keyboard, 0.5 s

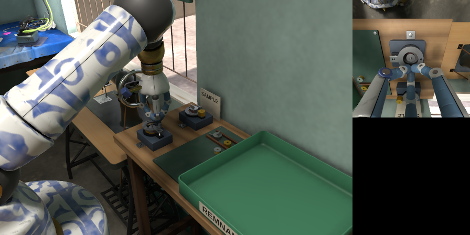R -83 518 840, 0 100 0, -12 0 99, 1, tips 0 -8 145, 8 4 145, -8 4 145. Base. Camera 588, -3 53 85, 100 5 0

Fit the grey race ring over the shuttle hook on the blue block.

> f8 s1 x1
